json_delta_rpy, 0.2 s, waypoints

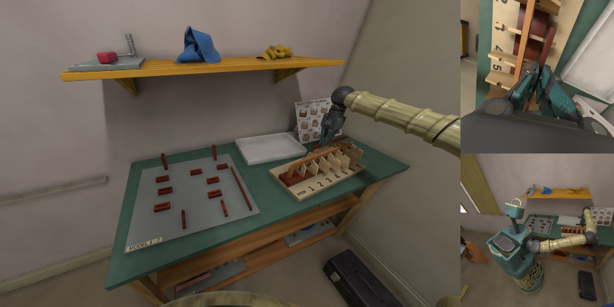R 837 -478 1064, -2 0 -100, 89 45 -1, 7. Base. Head 1 36. Camera 138 0 1483, 81 2 -58, 2 -100 0

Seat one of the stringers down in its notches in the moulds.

{"arm": {"position": {"x": 0.4, "y": -2.8, "z": -11.7}, "rotation": {"roll": -0.4, "pitch": -0.1, "yaw": -0.1}, "grip": 0.00}, "head": {"pan": -0.1, "tilt": 0.0}}
